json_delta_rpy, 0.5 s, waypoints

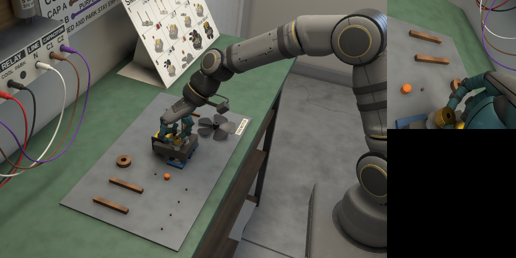R 520 -92 934, -4 1 -100, 87 49 -2, 6, tips 10 26 91, 19 51 92, 6 37 59. Base. Camera 296 652 1608, 18 -75 -63, -96 -26 3

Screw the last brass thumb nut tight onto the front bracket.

{"arm": {"position": {"x": -0.2, "y": 0.6, "z": -0.4}, "grip": 0.13, "thumb": {"thumb_x": 5.9, "thumb_y": -3.8, "thumb_z": -0.2}, "index": {"index_x": -4.3, "index_y": 5.1, "index_z": -0.4}, "middle": {"middle_x": 0.0, "middle_y": 0.0, "middle_z": -0.8}}, "base": {"forward": 0.1, "left": 0.2, "turn_left": 0.0}}
